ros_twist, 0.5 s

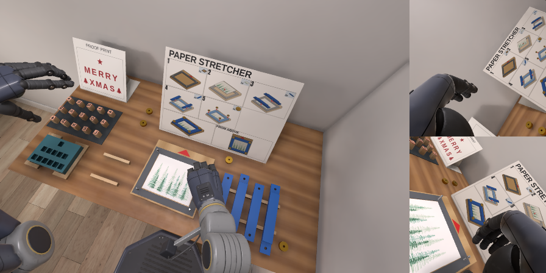R 396 -63 916, 31 7 -95, 74 61 29, 40, tips 15 19 124, 21 75 125, 4 75 126, -13 73 122, -28 75 109. L 415 303 1104, 49 -9 -87, -74 48 -47, 96, tips 15 12 123, 21 -106 124, 4 -106 125, -13 -107 122, -28 -104 102. Base. Camera 261 -104 1470, 45 12 -88, 33 -94 4

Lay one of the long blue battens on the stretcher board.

right_twist: {linear: {x: -0.001, y: -0.099, z: -0.011}, angular: {x: -0.16, y: -0.05, z: 0.63}}
right_gripper: {position: 0.036}
right_thumb: {thumb_x: 0.000, thumb_y: -0.001, thumb_z: 0.000}
right_index: {index_x: 0.000, index_y: -0.004, index_z: 0.000}
right_middle: {middle_x: 0.000, middle_y: -0.004, middle_z: 0.000}
right_ring: {ring_x: 0.000, ring_y: 0.000, ring_z: 0.000}
right_little: {little_x: 0.000, little_y: 0.000, little_z: 0.000}
left_twist: {linear: {x: 0.001, y: 0.000, z: 0.000}, angular: {x: 0.00, y: 0.00, z: 0.00}}
left_gripper: {position: 0.096}
left_thumb: {thumb_x: 0.000, thumb_y: 0.000, thumb_z: 0.000}
left_index: {index_x: 0.000, index_y: 0.000, index_z: 0.000}
left_middle: {middle_x: 0.000, middle_y: 0.000, middle_z: 0.000}
left_ring: {ring_x: 0.000, ring_y: 0.000, ring_z: 0.000}
left_little: {little_x: 0.000, little_y: 0.000, little_z: 0.000}
cmd_vel: {linear: {x: 0.000, y: 0.000}, angular: {z: 0.000}}
